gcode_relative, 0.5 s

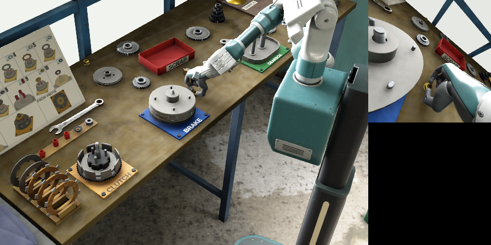R 464 -229 870, 0 0 -100, 92 -39 0, 7, tips 18 31 107, 19 60 109, 7 45 63, -10 43 56, -22 42 51. Base. Camera -75 1145 2044, 29 -69 -67, -91 -42 3

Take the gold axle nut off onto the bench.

G91 G1 X-0.7 Y-0.3 Z-10.4 A0.0 B0.0 C0.0 S0.0
M100 (thumb) -0.3 -4.7 3.3
M100 (index) -1.2 6.4 4.2
